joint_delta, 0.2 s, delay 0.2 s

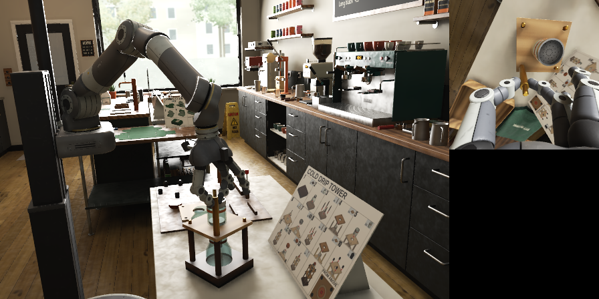R joints 51 52 -20 71 3 72 -121, 390 -595 1046, 7 3 -100, 90 43 8, 10, tips 0 -18 175, 30 95 176, 0 16 177, -30 95 176. Torso joints 885. Base. Camera 119 -1527 1427, 30 92 -25, 95 -32 -4

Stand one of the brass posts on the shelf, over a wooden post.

R500501500502501498500506t500496500i500500500m500503500r500500500 B500500500
